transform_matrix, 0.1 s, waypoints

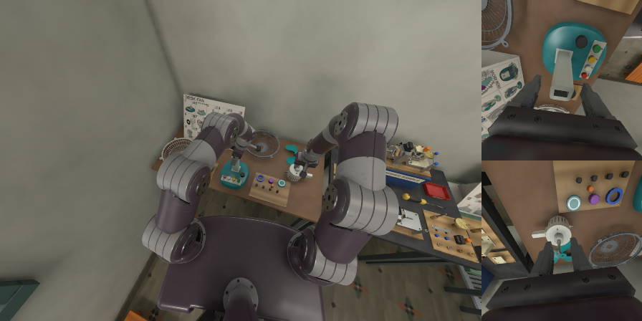R 469 -241 200, 21 -3 -98, 12 99 0, 34. L 515 97 160, 5 25 -97, -98 20 0, 78. Base. Camera 14 7 901, 54 7 -84, 12 -99 0
right matrix: -0.969 0.124 0.214 0.469 0.121 0.992 -0.025 -0.241 -0.216 0.001 -0.976 0.200; gripper: 0.034
left matrix: -0.193 -0.980 0.047 0.515 -0.947 0.199 0.254 0.097 -0.258 0.004 -0.966 0.160; gripper: 0.078
base: 0.000 0.000 0.000

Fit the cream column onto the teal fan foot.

right matrix: -0.968 0.131 0.216 0.469 0.128 0.991 -0.027 -0.241 -0.218 0.001 -0.976 0.200; gripper: 0.050
left matrix: -0.198 -0.979 0.042 0.515 -0.944 0.202 0.259 0.097 -0.263 0.011 -0.965 0.159; gripper: 0.094
